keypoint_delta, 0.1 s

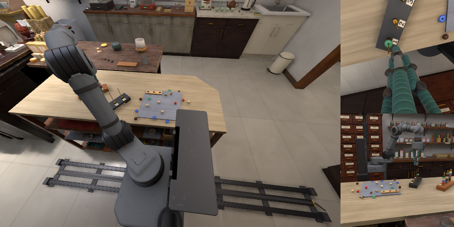R -424 485 509, 1 100 1, 91 -1 41, 16. Camera 661, 0 81 59, 100 0 0

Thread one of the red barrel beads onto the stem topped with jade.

R481498495506500503490500497
